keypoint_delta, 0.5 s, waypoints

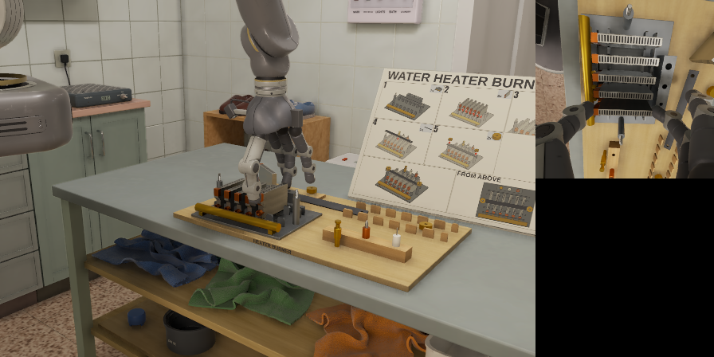R 10 305 987, 2 100 2, 56 -3 83, 87, tips 0 -59 176, 30 100 175, 0 52 178, -30 95 176. Base. Camera 389, 0 28 96, 100 -1 0

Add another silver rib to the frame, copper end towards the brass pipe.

R500508500514500520488501482t500507500i500500500m500490499r500500500 B500500500
